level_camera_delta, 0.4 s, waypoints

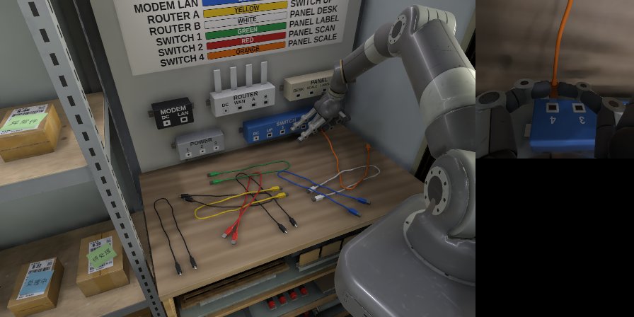R 320 643 1052, -14 97 19, -91 -6 -40, 7, tips 0 -17 157, 30 126 155, 0 13 159, -30 126 155. Base. Camera 711, -2 59 81, 100 4 0

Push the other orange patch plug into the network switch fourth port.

R495500508500500500493t500519488i500500500m500470479r500500500 B500500500
